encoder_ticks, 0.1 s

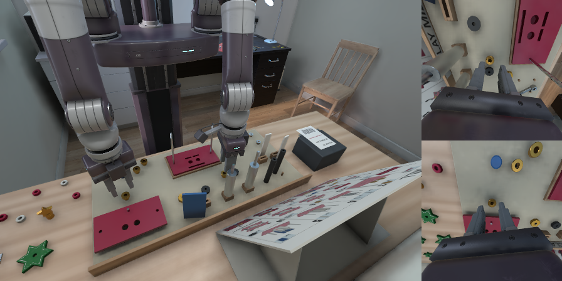R joints 7 50 26 89 0 16 -21, 448 -237 66, -1 0 -100, -24 97 1, 31. L joints -17 58 20 76 -1 26 95, 487 59 65, -1 1 -100, -97 23 1, 31. Torso joints 864. Base. Camera 815 -184 497, -67 37 -65, 44 90 5
2128,2621,2339,3058,2053,2225,1807,31,1853,2707,2280,2915,2034,2343,3129,31,864,0,0,2048

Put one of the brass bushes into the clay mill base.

2132,2650,2343,3037,2044,2210,1811,31,1846,2741,2275,2884,2047,2336,3147,32,864,0,0,2048
